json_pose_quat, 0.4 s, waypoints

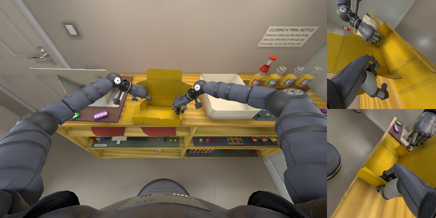R 558 -104 877, 0 -10 -99, 8 99 -10, 3, tips 16 35 123, 23 53 125, 4 54 124, -11 54 120, -27 52 109. L 611 136 931, 31 2 -95, 1 100 3, 34, tips 15 -13 110, 15 -80 111, 6 -44 74, -10 -40 66, -21 -39 60. Base. Head 0 52. Camera 124 0 1460, 62 0 -78, 0 -100 0
{"right": {"position": [0.558, -0.104, 0.877], "rotation": [0.001, 0.038, 0.998, -0.052], "gripper": 0.003, "thumb": [0.016, 0.035, 0.123], "index": [0.023, 0.053, 0.125], "middle": [0.004, 0.054, 0.124], "ring": [-0.011, 0.054, 0.120], "little": [-0.027, 0.052, 0.109]}, "left": {"position": [0.611, 0.136, 0.931], "rotation": [0.156, 0.008, 0.988, 0.012], "gripper": 0.034, "thumb": [0.015, -0.013, 0.110], "index": [0.015, -0.080, 0.111], "middle": [0.006, -0.044, 0.074], "ring": [-0.010, -0.040, 0.066], "little": [-0.021, -0.039, 0.060]}, "base": [0.000, 0.000, 0.000], "head": [0.000, 0.902]}

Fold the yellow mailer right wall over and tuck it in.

{"right": {"position": [0.559, -0.105, 0.871], "rotation": [-0.001, 0.044, 0.997, -0.057], "gripper": 0.000, "thumb": [0.018, 0.069, 0.106], "index": [0.020, 0.038, 0.118], "middle": [0.004, 0.043, 0.119], "ring": [-0.012, 0.052, 0.119], "little": [-0.027, 0.051, 0.109]}, "left": {"position": [0.615, 0.136, 0.909], "gripper": 0.024, "thumb": [0.016, -0.018, 0.109], "index": [0.016, -0.075, 0.110], "middle": [0.006, -0.044, 0.073], "ring": [-0.010, -0.040, 0.065], "little": [-0.021, -0.039, 0.059]}, "head": [0.002, 0.901]}
